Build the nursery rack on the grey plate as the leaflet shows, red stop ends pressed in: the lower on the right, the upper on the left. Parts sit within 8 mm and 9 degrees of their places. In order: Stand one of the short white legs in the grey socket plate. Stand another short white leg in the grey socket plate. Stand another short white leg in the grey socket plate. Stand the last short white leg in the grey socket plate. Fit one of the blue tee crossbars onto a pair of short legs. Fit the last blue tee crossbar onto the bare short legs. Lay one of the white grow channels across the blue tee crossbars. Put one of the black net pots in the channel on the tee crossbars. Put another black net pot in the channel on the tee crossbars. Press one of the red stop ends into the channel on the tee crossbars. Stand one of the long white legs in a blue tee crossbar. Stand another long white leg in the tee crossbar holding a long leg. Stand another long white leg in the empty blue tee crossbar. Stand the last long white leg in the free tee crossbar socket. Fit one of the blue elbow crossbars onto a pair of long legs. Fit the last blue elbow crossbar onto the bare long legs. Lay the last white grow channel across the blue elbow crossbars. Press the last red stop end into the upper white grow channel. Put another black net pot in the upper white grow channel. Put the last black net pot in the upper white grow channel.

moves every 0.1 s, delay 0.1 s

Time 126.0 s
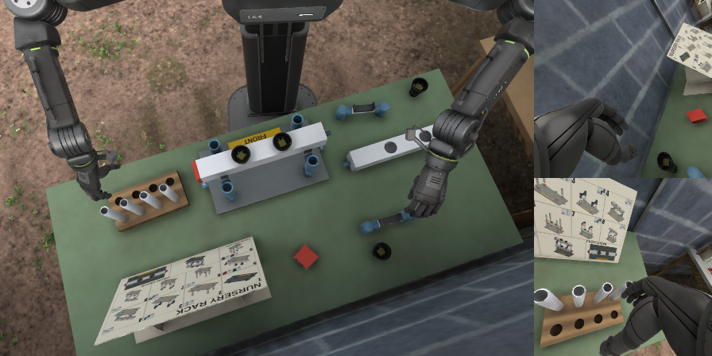C576 R398746314521595524464530412069t513499605i518580605m503580605r489580602l477581590e383670393 L587723295492597475528526592025t513479605i517442606m504442605r490442602l477440592e636667389

R488503466484488512500
R490506468485490511500
R493510475488492508500
R495513484491495506500e504505489
R498511492494497503500
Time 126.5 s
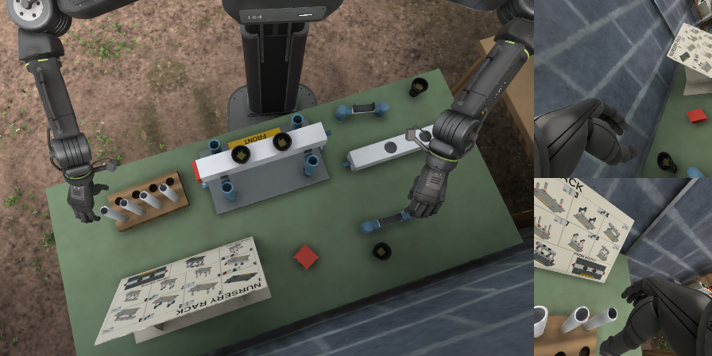C576 R393748299503600505476506403069t513499605i518580605m503580605r489580602l477581590e385673388 L587723295491597475528526592025t513479605i517442606m504442605r490442602l477440592e636667389

hold
hold
hold
hold
R500502501t500503500i500495500m500495500r500495500l500496502
R499506501
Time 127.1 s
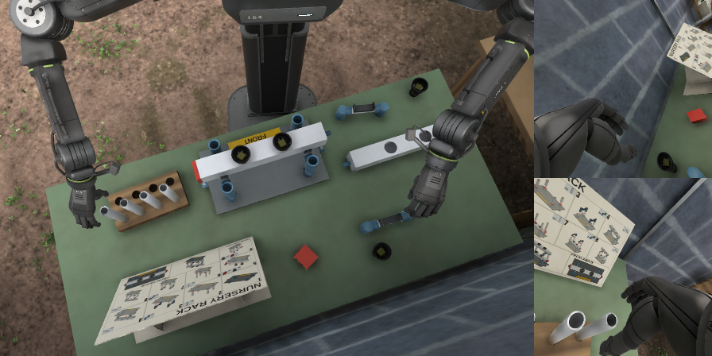C576 R392751297500600500479500402069t513499605i518580605m503580605r489580602l477581590e385673386 L587723295491597475528526592025t513479605i517442606m504442605r490442602l477440592e636667389

R499508501t500503500i500495500m500495500l500496502
R499511501t500503500i500495500m500495500r500495500l500496501
R499519501t500503500
R500529501t500503500i500498500
R500536501t500503500
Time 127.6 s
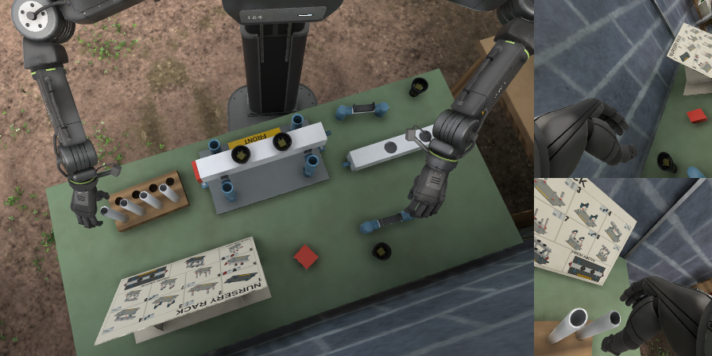C576 R391755297500600500479500402056t513503605i518572605m503573605r489573602l477572592e386675385 L587723295491597475528526592025t513479605i517442606m504442605r490442602l477440592e636667389

R500537501t500499500i500499500
R500527501t500504500i500496500m500498500
Rt500501500i501500500m499500500
Rt500504500i500498500m500499500
Rt500500499i500502500m500501500
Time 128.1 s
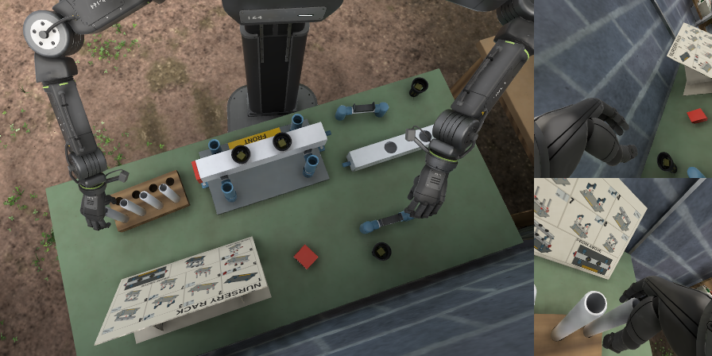C576 R391768297500600500479500402051t513507605i518569605m503571605r489572602l478571593e389681381 L586723295491597475528526592025t513479605i517442606m504442605r490442602l477440592e636667389

Rl500499500
Rl499503499
R501500501t500505500i500493500m500494500r500495500l499500499
Rt500511500i500488500m500488500r500489500l499495499
Rt500513500i500488500m500488500r500488500
R500500501t500512500i500488500m500488500r500488500
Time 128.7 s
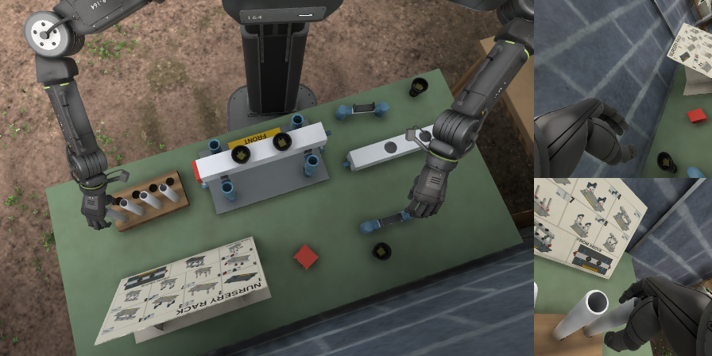C576 R391768297500600500479500402042t513511604i518565605m503566605r489567602l477568593e389681381 L587723295491597475528526592025t513479605i517442606m504442605r490442602l477440592e636667389

Rt500510500i500489500m500488500r500488500l499495499
Rt500509500i500494500m500495500r500494500l500491499
R501495501t500498500i500498500m500497500r500494500l500490499
R501486502t500506498i500495498m500500499r500495500l500491500
R502476501t501514496i499490497m500497498l500494500
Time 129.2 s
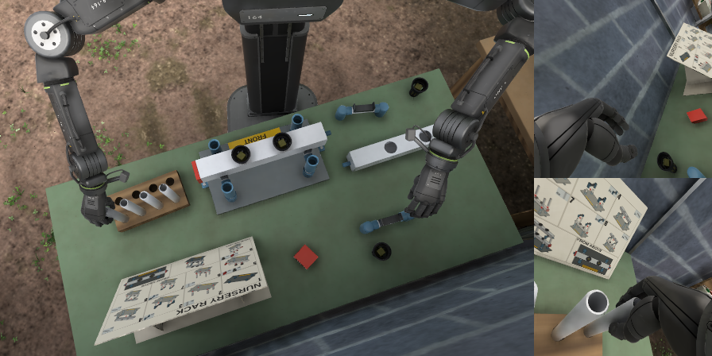C576 R391768297500600500479500402020t513521605i518555606m503554606r489553602l477556592e389681381 L587723295491597475528526592025t513479605i517442606m504442605r490442602l477440592e636667389

R503468500500498501500t502521493i499489496m500495497
R511464496500496500500t502519494
R523464491500494500500t502520494i499487496m501494498r500498500l500498500
R535465485499491500500i499486495
R544465482499489500500
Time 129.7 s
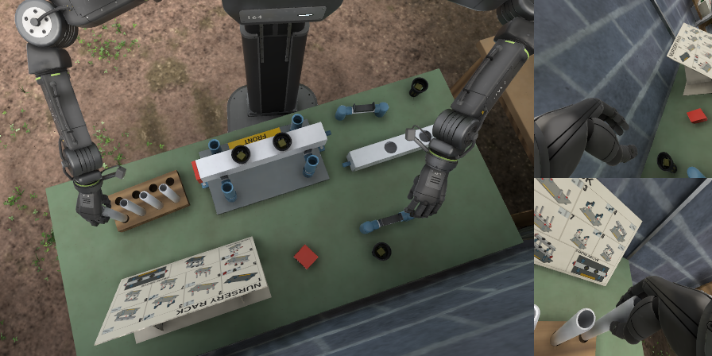C576 R394756296500600500482500402018t513523604i517554606m503553605r489548603l477550592e387676384 L586723296491597475528526592025t513479605i517442606m504442605r490442602l477440592e636667389

R549466483499488500500m500493498e505493485
R552468489500487500500
R554471497500487500500
R557475506500486499500
R559478515500486499500
